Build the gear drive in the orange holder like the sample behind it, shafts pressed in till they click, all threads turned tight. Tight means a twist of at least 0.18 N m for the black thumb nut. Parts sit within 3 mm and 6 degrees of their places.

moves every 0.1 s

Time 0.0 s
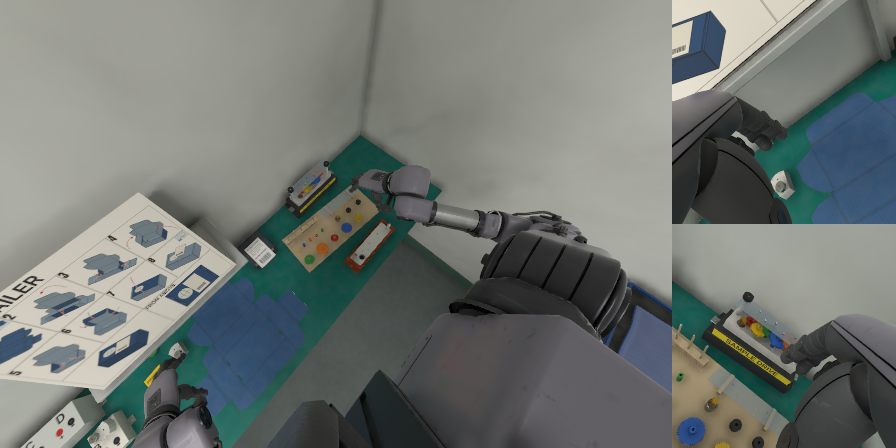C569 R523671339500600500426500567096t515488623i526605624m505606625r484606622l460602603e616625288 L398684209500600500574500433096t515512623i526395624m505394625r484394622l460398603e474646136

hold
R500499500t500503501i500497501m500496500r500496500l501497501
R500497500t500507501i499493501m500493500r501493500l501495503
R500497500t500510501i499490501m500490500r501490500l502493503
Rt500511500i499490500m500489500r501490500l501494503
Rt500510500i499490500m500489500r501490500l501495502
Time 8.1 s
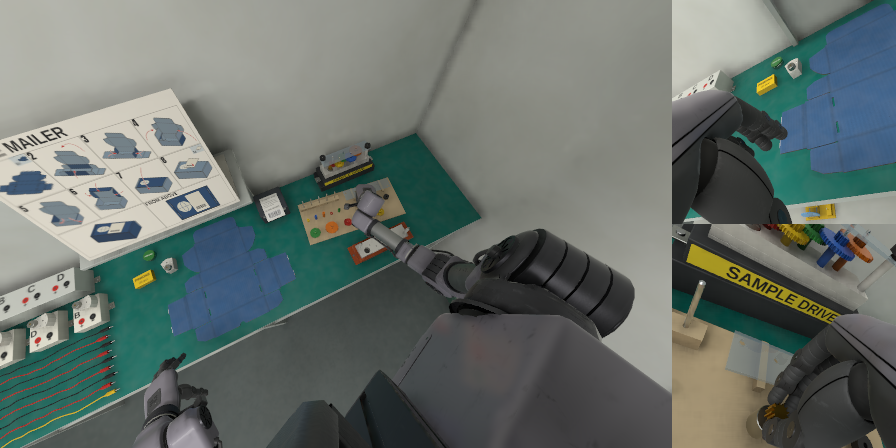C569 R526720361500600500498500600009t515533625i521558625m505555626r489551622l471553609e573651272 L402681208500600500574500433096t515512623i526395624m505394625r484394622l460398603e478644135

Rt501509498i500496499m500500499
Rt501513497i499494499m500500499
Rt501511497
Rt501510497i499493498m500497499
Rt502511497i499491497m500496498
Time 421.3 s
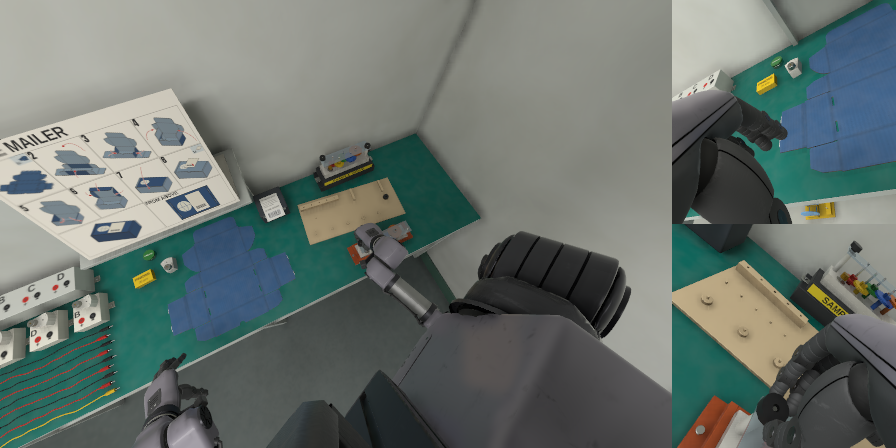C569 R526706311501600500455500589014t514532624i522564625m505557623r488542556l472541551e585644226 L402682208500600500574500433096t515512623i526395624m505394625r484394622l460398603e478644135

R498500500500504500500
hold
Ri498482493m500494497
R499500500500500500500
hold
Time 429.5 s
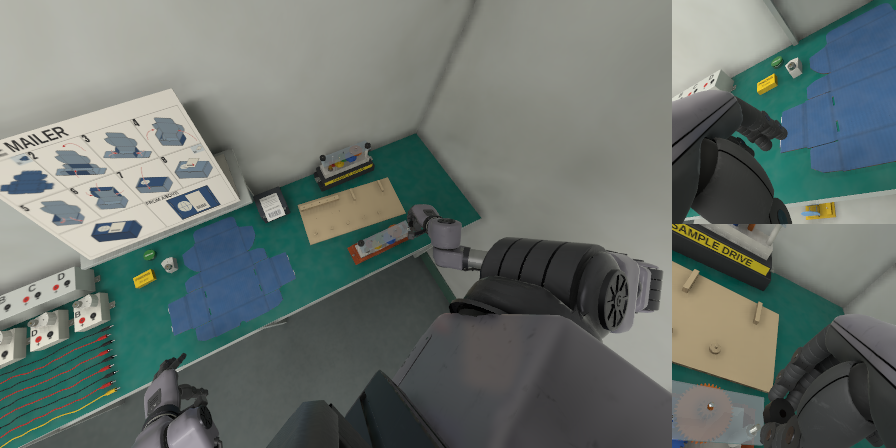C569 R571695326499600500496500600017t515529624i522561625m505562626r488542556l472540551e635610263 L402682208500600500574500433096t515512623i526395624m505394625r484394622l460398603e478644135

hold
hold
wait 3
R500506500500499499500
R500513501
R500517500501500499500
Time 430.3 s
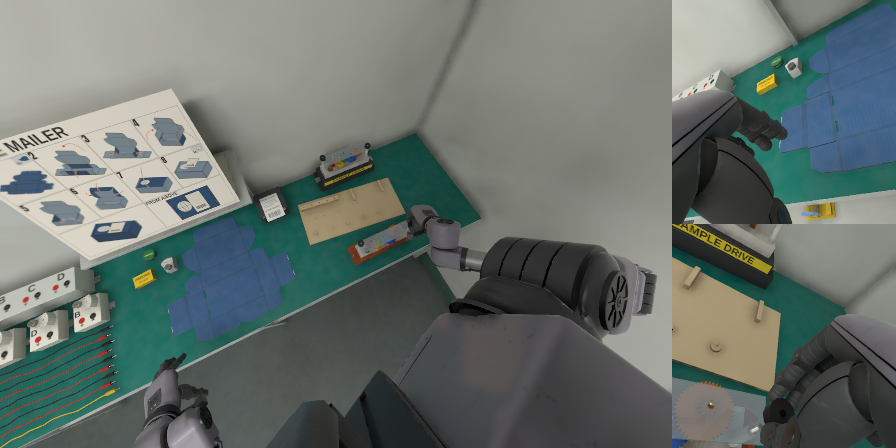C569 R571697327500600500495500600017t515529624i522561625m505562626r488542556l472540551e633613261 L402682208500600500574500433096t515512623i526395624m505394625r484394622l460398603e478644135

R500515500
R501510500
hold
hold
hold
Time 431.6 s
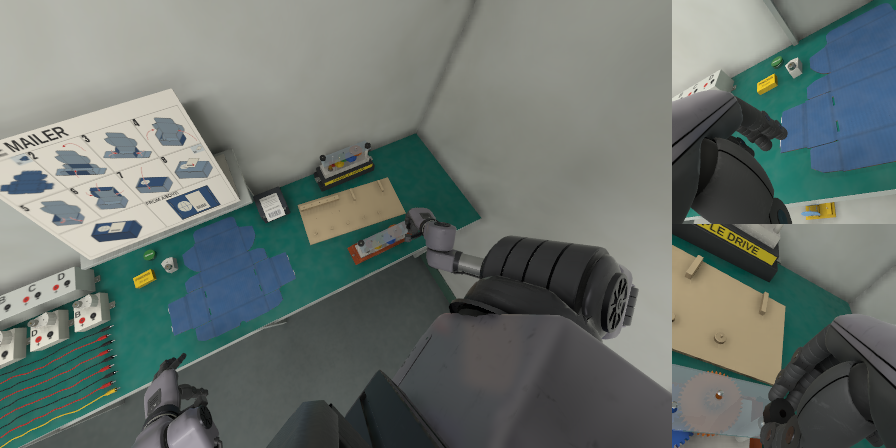C569 R572703327501600500496500600017t515529624i522561625m505562626r488542556l472540551e630618257 L402682208500600500574500433096t515512623i526395624m505394625r484394622l460398603e478644135

hold
hold
R500501500
hold
R500501500
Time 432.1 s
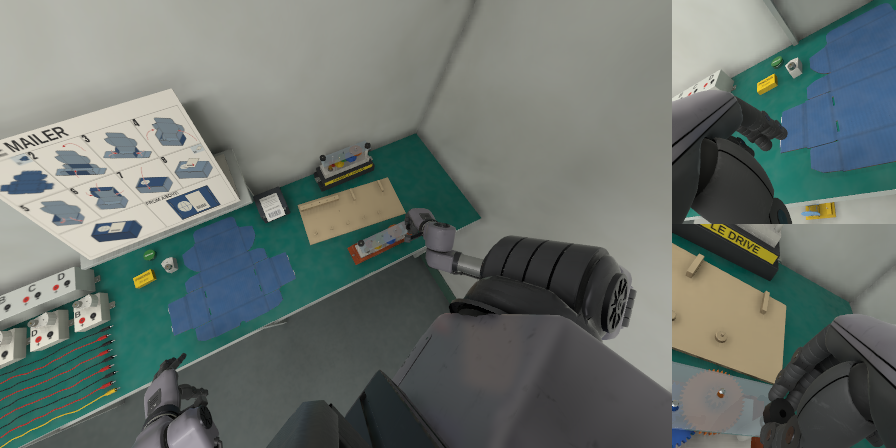C569 R571704326501600500496500600017t515529624i522561625m505562626r488542556l472540551e630619256 L402682208500600500574500433096t515512623i526395624m505394625r484394622l460398603e478644135

R500501501
R500502501
R500502500
R500502500
R500502500
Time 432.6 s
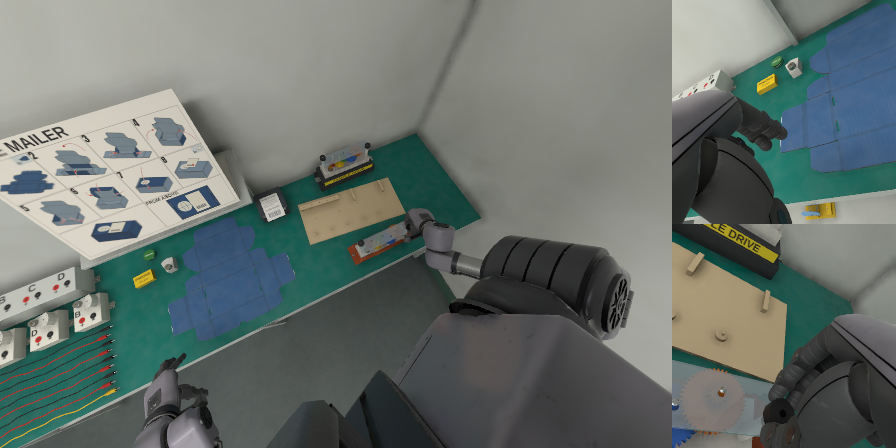C569 R572704327501600500496500600017t515529624i522561625m505562626r488542556l472540551e629619256 L402682208500600500574500433096t515512623i526395624m505394625r484394622l460398603e478644135

hold
R500501500
hold
hold
hold
R500500500500505500500
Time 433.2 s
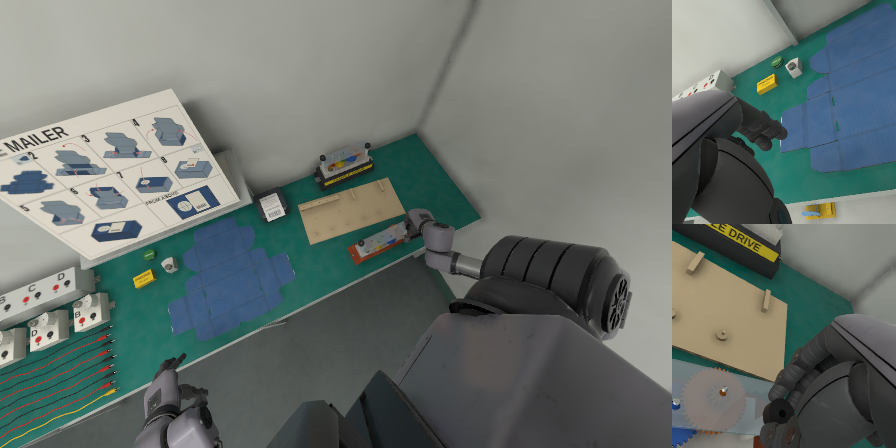C569 R572705327501600500496500600017t515529624i522561625m505562626r488542556l472540551e629620255 L402682208500600500574500433096t515512623i526395624m505394625r484394622l460398603e478644135

R500500500500513501500
R500500500500525501500
R501500501500536500500
R501500501500545500500
R501500501500551500500
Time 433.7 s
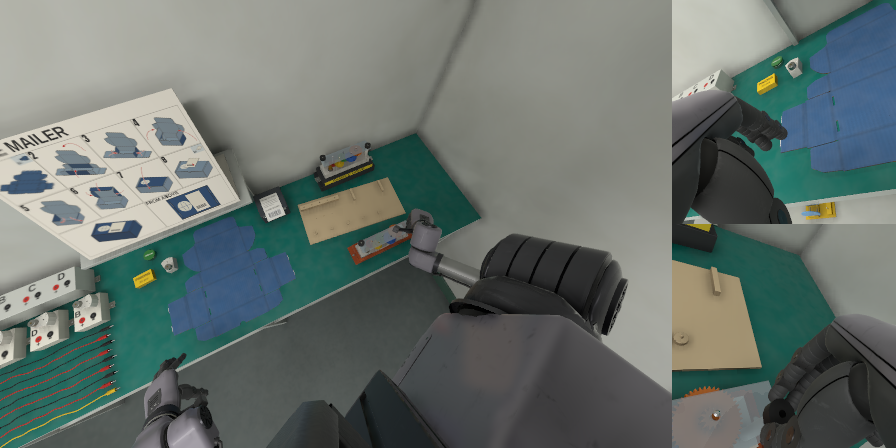C569 R572705327499600500543500590017t515529624i522560625m505561626r488542556l472540551e618631250 L402681208500600500574500433096t515512623i526395624m505394625r484394622l460398603e478644135

R501500500500552499500
R501500500499552499500
R501500500499549499500
R501500500499543499500t502513496i500494498m500493497r500501500
R501500499499533499500t501505499i500498499m500497499
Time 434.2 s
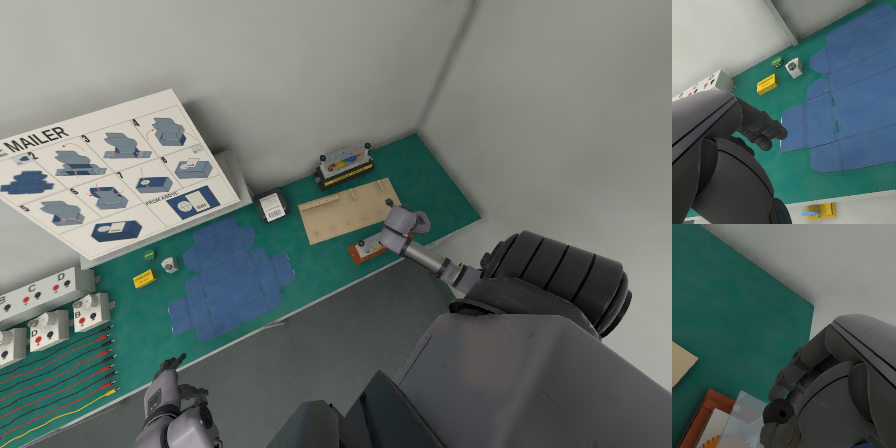C569 R572705327500600500597500526017t515529624i522561625m505562626r488542556l472540551e600644258 L402682208500600500574500433096t515512623i526395624m505394625r484394622l460398603e478644135

R501500499499520499500t500499500i500501500m500501500r500499500
R500500499500504500500r500499500
R500500499500491500500i500501500m500501500
R500500499500476500500t500499500i500501500m500501500
R500500500500463500500t500497500i500503500m500503500
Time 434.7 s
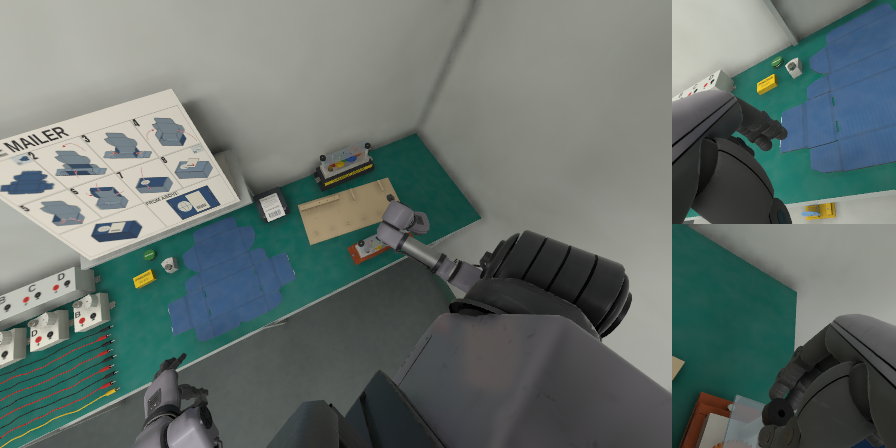C569 R572705327500600500597500524022t515527625i522563626m505564626r488542556l472540551e600644259 L402682208500600500574500433096t515512623i526395624m505394625r484394622l460398603e478644135

R500501499500449500500t500495500i501507500m500506500r500499503l500499502
R500500500500441500500t500497500m500504500r500499505l500499504
R499499500501436500500t500499500i500503500r500498506l500499504
R499499500501435501500t500502500r500499506l500499505
R499499499500436501500r500500505l500499504
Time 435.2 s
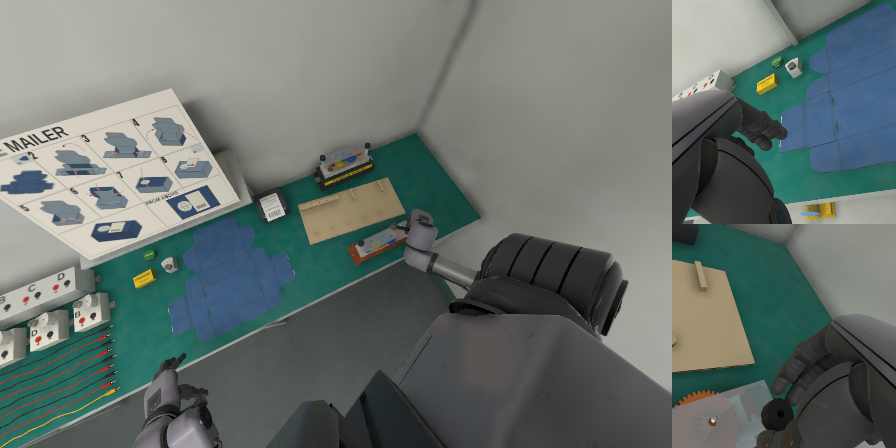C569 R572705327501600500543500590031t515523625i522569626m505568626r489540561l473539555e620629250 L402682208500600500574500433096t515512623i526395624m505394625r484394622l460398603e478644135

R499499499500436501500t500503500i500497500m500497500r500500504l500499504
R499499499500443501500t500506500i499494500m500494500
R499500498500453501500t500506500m500494500r500500501
R499500498500466501500t500502499i500499499m500498499
R499500499499479501500t500505498i500498499m500498498r500500499l500500499
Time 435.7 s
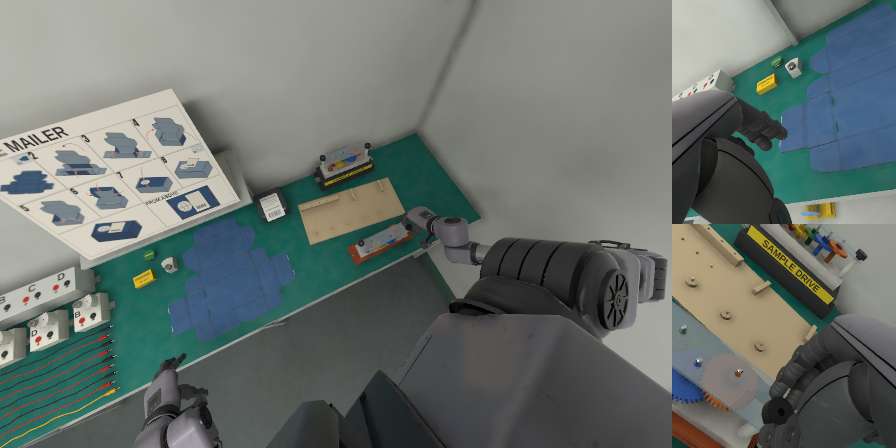C569 R572705326501600501448500585021t515528625i522565626m505563626r489540566l473538560e636607268 L402682208500600500574500433096t515512623i526395624m505394625r484394622l460398603e478644135

R499500499499494501500t501511496i500494498m500495497r500500497l500500497
R499500500500508501500t501516496i499491498m500493497
R499500500500524500500r500500497
R499500501500538500500m500493498r500500497l500500498
R500500500500550500500t501510497i500494498m500495498l500500498
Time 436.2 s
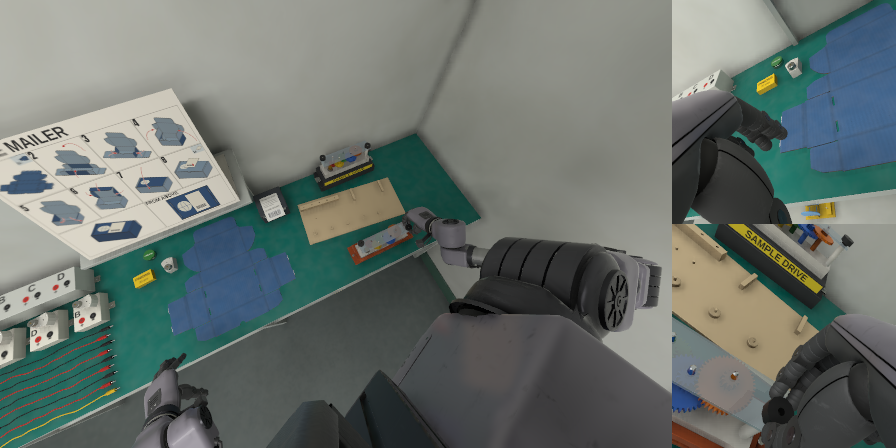C569 R572705326500600500469500595018t514530624i522563625m505562625r489540562l473538556e634612262 L402682208500600500574500433096t515512623i526395624m505394625r484394622l460398603e478644135

R501500501500558500500t502512497r500500497l500500498
R500500501500562499500t503514496i499493498m500494498r500500497l500500498
R500500500500563499500t503516495l500501498
R500500500500564499500r500501498l500501498
R501500500500563499500i499492497m500493497r500501498l500501498
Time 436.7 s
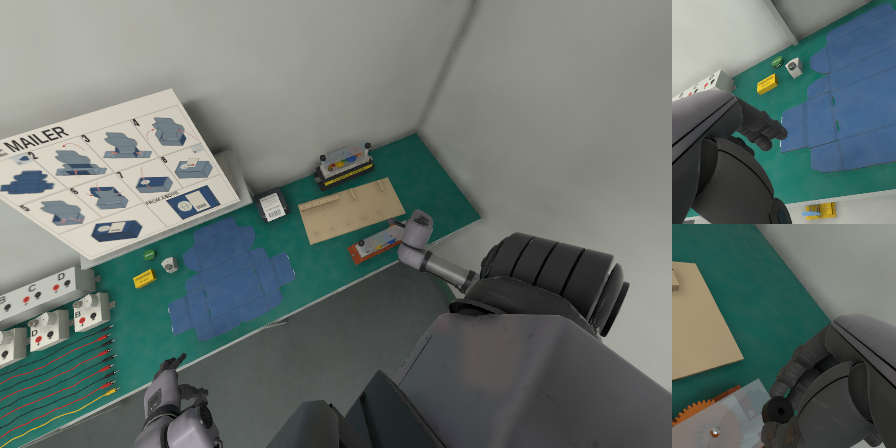C569 R572705327499600500568501573018t515530624i522564625m505562625r489540558l473538553e611637250 L402681208500600500574500433096t515512623i526395624m505394625r484394622l460398603e478644135

R501500500499556499500l500501498
R501500500499546499500t502511497i499493498m500495498r500501499
R501500500499533499500t501504499i500498500m500498500r500500501l500500501
R501500500499520499500t500499500i500501500m500501500
R501500500500505499500i500501500
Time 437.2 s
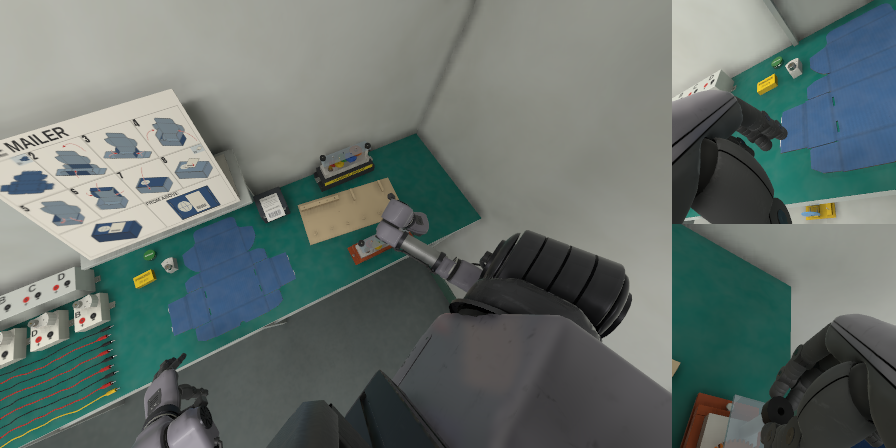C569 R572705326500600500599500510020t515529624i522564625m505563625r488541557l473539552e598644261 L402682208500600500574500433096t515512623i526395624m505394625r484394622l460398603e478644135

R500500500500491499500i500501500m500501500
R500500499500476500500t500500499i500501500m500501500
R500500500500463500500t500498500i500503500m500504500
R500500500500451500500t500497500i500503500
R499500500500441500500i500502500m500502500
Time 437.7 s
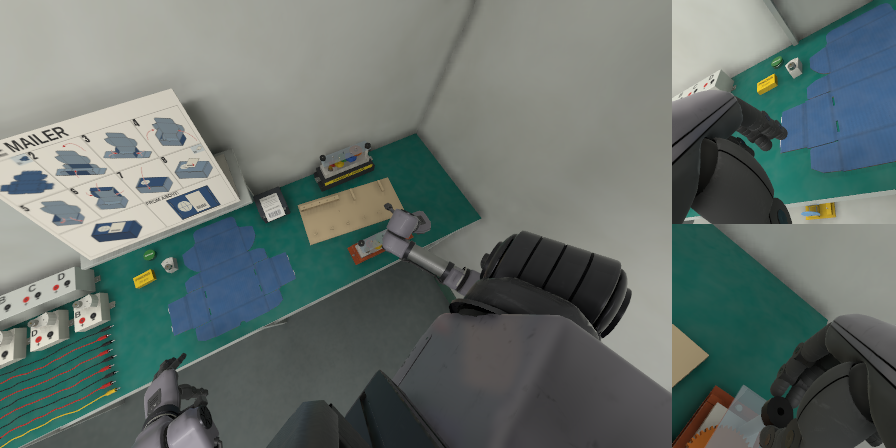C569 R572705327500600500584500554026t515527624i522568625m505567625r488541558l473539553e605641253 L402681208500600500574500433096t515512623i526395624m505394625r484394622l460398603e478644135

R500500500500436501500m500502500r500499502l500499501
R500500500501435501500m500501500r500499505l500499504
R499499499501436501500r500499506l500499505
R498499499500437501500t500501500i500499500m500498500r500500506l500499505
R499499499500443501500t500504500i500495500m500495500
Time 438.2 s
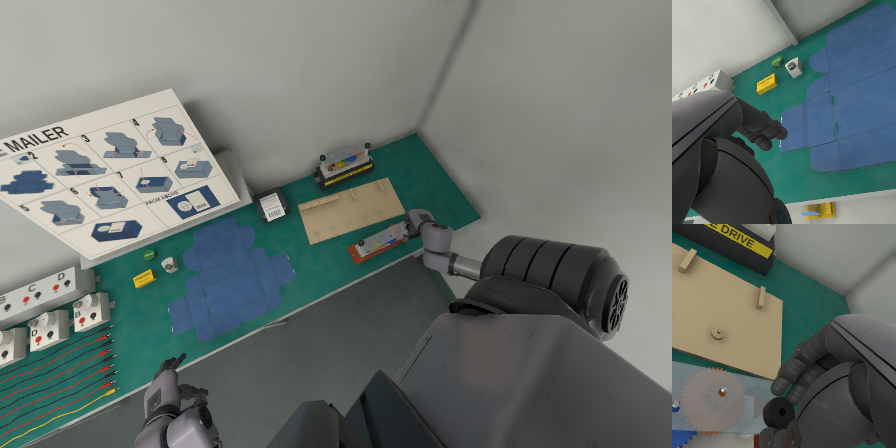C569 R572705326501600500489500599027t515526624i522568625m505568625r489540564l473538558e630618256 L402681208500600500574500433096t515512623i526395624m505394625r484394622l460398603e478644135

R500500499499453501500l500500502
R500500498499468501500i500495500m500495500
R499500499499479501500t501500500i500500499m500499500
Rt501506498i500498499m500497498r500500499l500500499
R500500500500497501500t501513496i500495498m500494497r500500497l500500497
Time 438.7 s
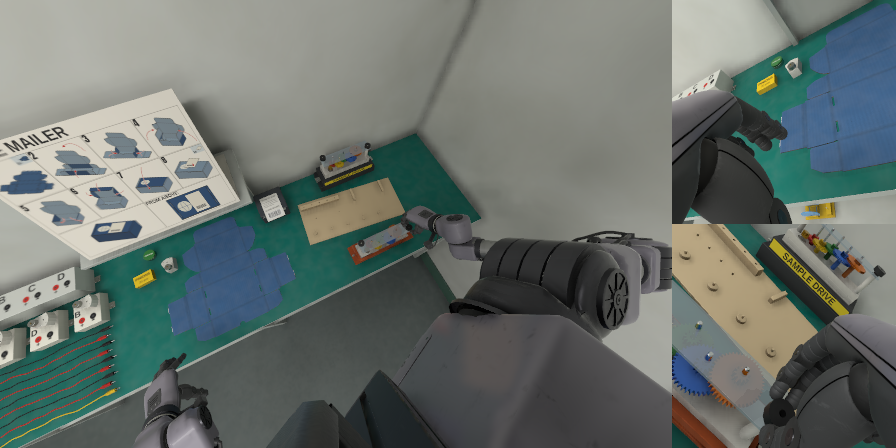C569 R572705326501600500440501580020t516528624i522563625m505564625r489540566l473538560e637605271 L402682208500600500574500433096t515512623i526395624m505394625r484394622l460398603e478644135

Rt500516496i499494499m500493497
R500500500i499493498m500492497r500500497l500500497
Rr500500497l500500498
R500500500500505500500i499492498m500491497l500500498
R500500501500512500500r500500497l500500498
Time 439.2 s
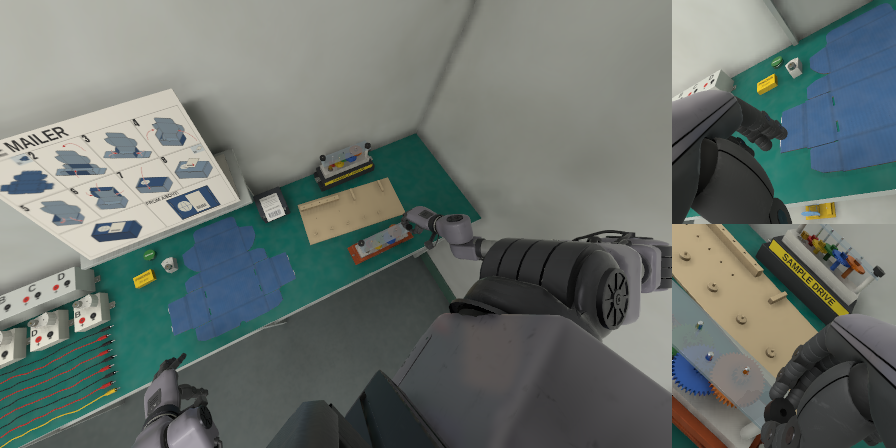C569 R572705326500600500440500580017t515530624i522562625m505563625r489540561l473538556e637605271 L402682208500600500574500433096t515512623i526395624m505394625r484394622l460398603e478644135

R500500501500525500500i499493498r500501497l500501498
R500500501500537500500
R501500501500550500500t502515495i500495498r500501498l500501498
R502500501500559499500
R502501501500563499500
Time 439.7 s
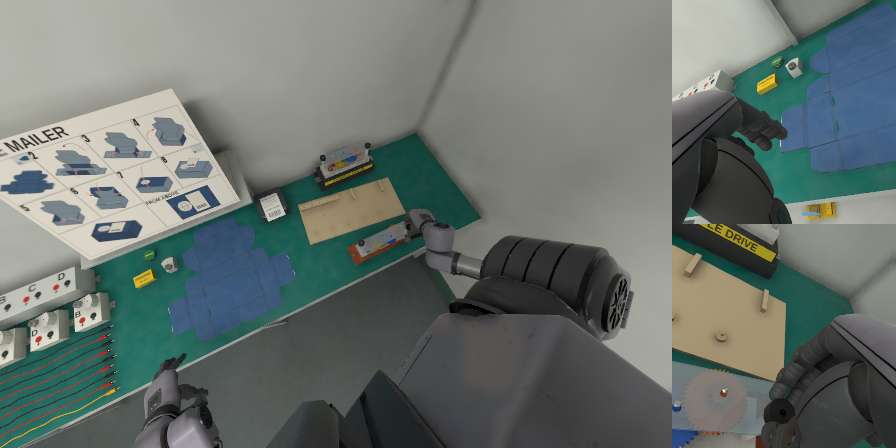C569 R572705327499600500509500600017t515530624i522562625m505563625r488541557l473539552e627622253 L402681208500600500574500433096t515512623i526395624m505394625r484394622l460398603e478644135

R502501500500563499500r500501499l500501499
R502500500499563499500
R502500499499563499500
R502500500499556498500
R502501500499545498500t501511497i500495499m500494497r500501499
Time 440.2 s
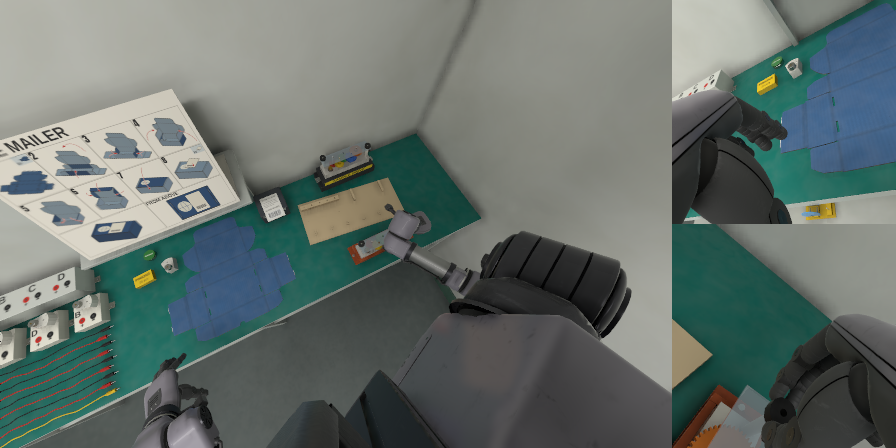C569 R572705326499600500592501540017t515531623i522562624m505563625r488542556l472540551e602642255 L402682208500600500574500433096t515512623i526395624m505394625r484394622l460398603e478644135

R502500500499533499500t500504499i500498499m500498499r500501500
R501500499499519499500t500499500i500501500m500501500r500499500
R501500499500504499500r500499501
R500501500500491500500t500499500i500501500
R501501500500476500500t500499500i500501500m500501500
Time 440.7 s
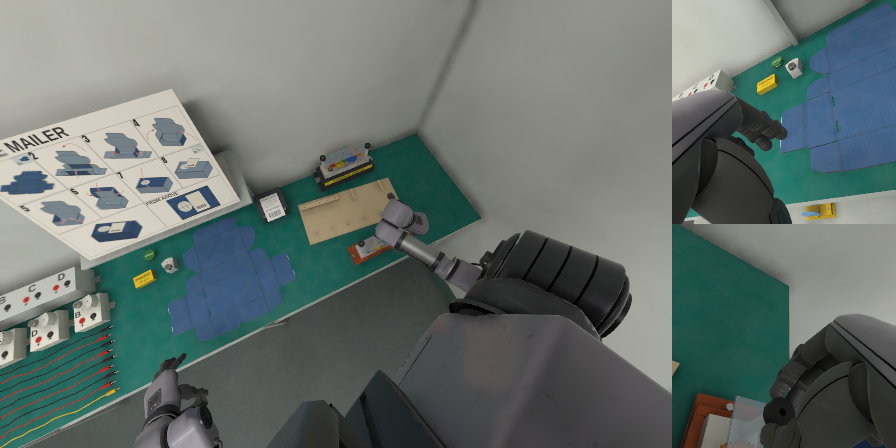C569 R572705326500600500599500514021t515529624i522564625m505565625r488542557l472540551e598644260 L402682208500600500574500433096t515512623i526395624m505394625r484394622l460398603e478644135

R501500500500462500500t500498500i500502500m500502500
R500500499500450500500t500498500i500502500
R500500500500440500500
R500500500501436500500t500500499m500501500
R500499500501436501500t500500501i500501500m500502500r500499504l500499504
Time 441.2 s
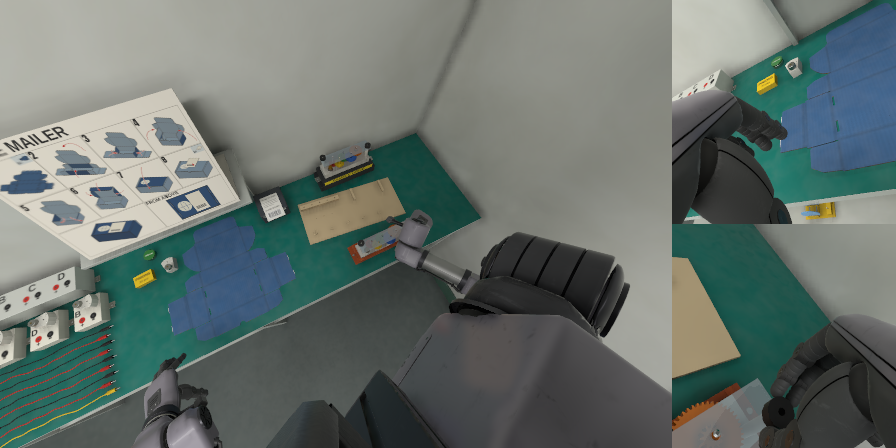C569 R572705327501600499554500584026t515526624i522566625m505567625r488542557l472540551e614634250 L402681208500600500574500433096t515512623i526395624m505394625r484394622l460398603e478644135

R499499499501434501500r500499505
R499498500501437501500t500499501i500501501m500498500r500498508l501498507
R499499499500442501500t500503500i500497501m500495500r500499506
R499499499499453501500t500502500m500495500
R499500498499466501500t500501500i499494500m500495500
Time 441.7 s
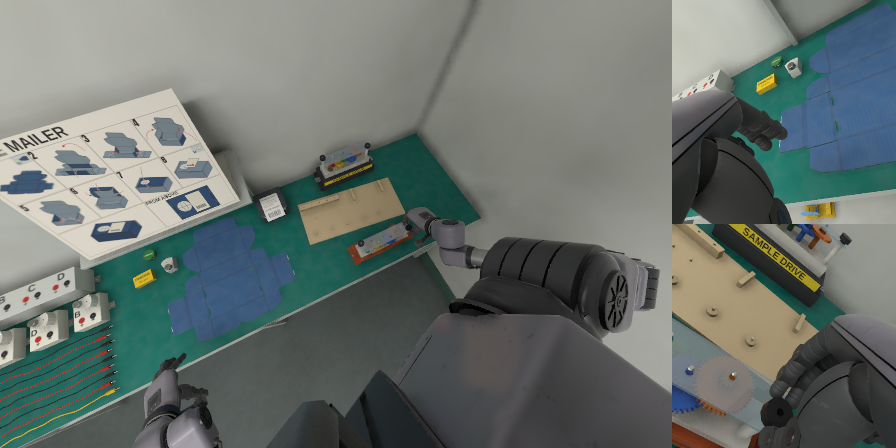C569 R572705326501600500456500590023t515527625i522565626m505564626r489540566l473537559e635609265 L402682208500600500574500433096t515512623i526395624m505394625r484394622l460398603e478644135

R499500498500480501500t500505499i500498499m500498499
R499500499500495501500t501512497i500496498m500496498r500500498l500501498
R499500499500509501500t502518495i499493497m500494497r500500497l500500497
R499500500500524500500t501516495
R499500501500537500500t502516496i499491498m500492497r500500497l500500498
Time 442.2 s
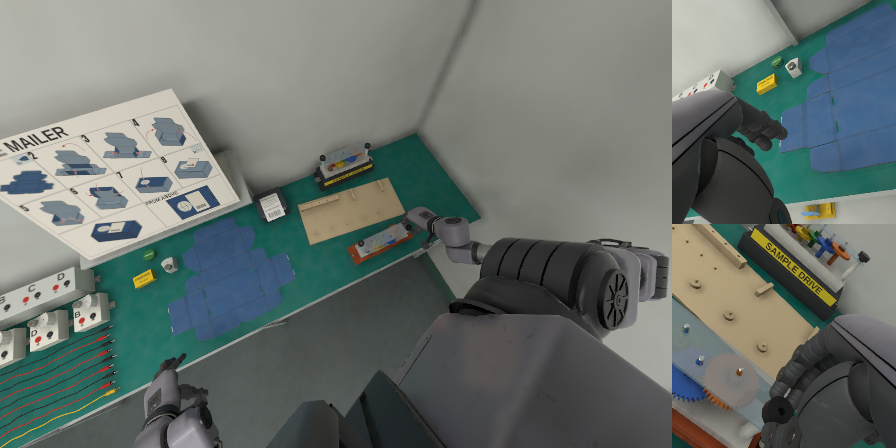C569 R572705326500600500455500589018t515530624i522563625m505563625r489540563l473537556e636609266 L402682208500600500574500433096t515512623i526395624m505394625r484394622l460398603e478644135

R499500501500549500500r500500497l500500498
R500500501500558500500l500500498
R500500500500563500500t503516495r500500497l500500498
R501500500500563499500
R501500500499563499500r500501497l500501498
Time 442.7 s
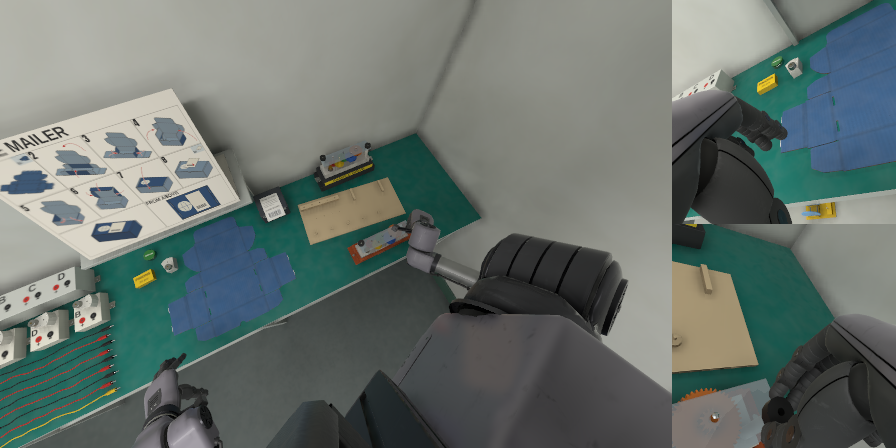C569 R572705327499600500551500586018t515530624i522563625m505562625r489540559l473538554e616633249 L402682208500600500574500433096t515512623i526395624m505394625r484394622l460398603e478644135

R501500500499563499500
R500500500499556499500
R500500499499546499500t501512497i500494498m500494498r500501499
R501500499499532499500t500504499i500498499m500498499r500500501
R501500500499520499500t500499500i500501500m500501500
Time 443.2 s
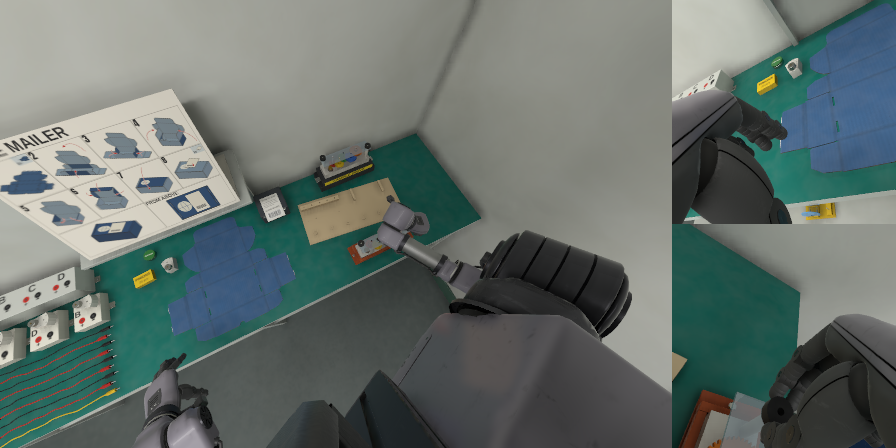C569 R572705326499600500599501516018t515530624i522563625m505562625r488541557l473538552e599644260 L402682208500600500574500433096t515512623i526395624m505394625r484394622l460398603e478644135

R501500500500505499500r500499501
R500500500500491499500i500501500m500501500
R500500499500476500500t501500500i500501500m500501500
R500500500500463500500t500498500i500503500m500503500
R500500500500450500500t500496500i500504500m500504500
